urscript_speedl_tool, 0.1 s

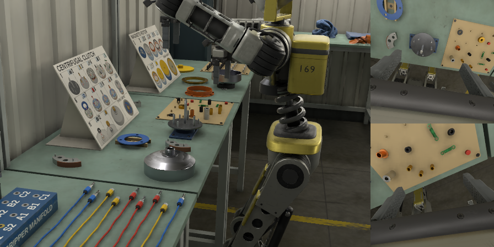R 158 422 1909, 0 100 0, 43 0 90, 110. L -42 252 1687, 0 100 0, 27 0 96, 110. Base. Camera 560, 1 31 95, 100 -3 0

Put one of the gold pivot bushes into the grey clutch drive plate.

speedl(in_tool([0.001, 0.000, 0.135, 0.04, 0.03, -0.01]), a=5) # right
rq_move(93) # right
speedl(in_tool([0.028, -0.061, -0.005, 0.01, -0.10, -0.61]), a=5) # left
rq_move(0) # left
set_base([0.000, 0.000, 0.00])
